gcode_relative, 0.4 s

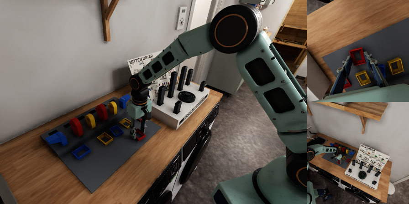R 463 316 40, 0 0 -100, -45 89 0, 45. Base. Camera -52 450 604, 76 -29 -58, -29 -95 9

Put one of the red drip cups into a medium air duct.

G91 G1 X20.6 Y-20.8 Z55.0 A0.0 B0.0 C-10.9 S41.9
